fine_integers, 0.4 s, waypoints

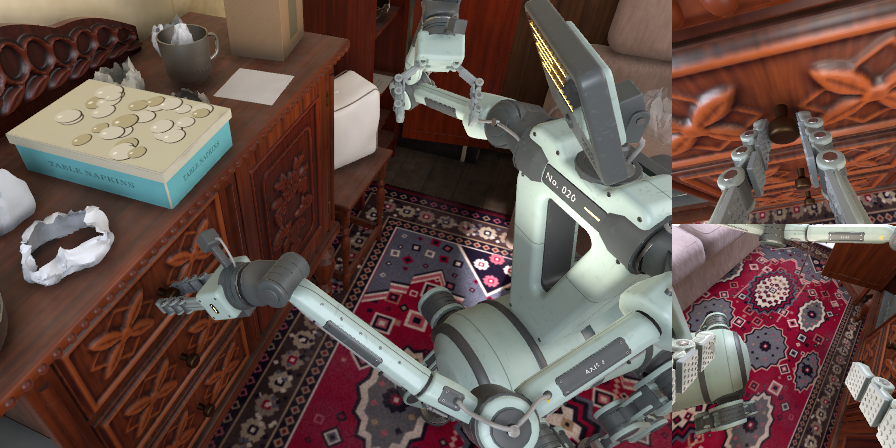R 266 -210 978, 35 69 -63, 90 -43 3, 116. L 771 -128 819, 60 -60 -54, -71 -71 0, 27. Camera 737 487 1487, -27 -69 -67, -93 37 0
26586,-20968,97813,-21023,-13467,-10232,11600,77132,-12766,81933,22827,-9467,12525,2651

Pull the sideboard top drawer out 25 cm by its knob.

26611,-20984,97801,-21021,-13463,-10228,11600,76503,-12189,81832,22828,-9466,12527,45
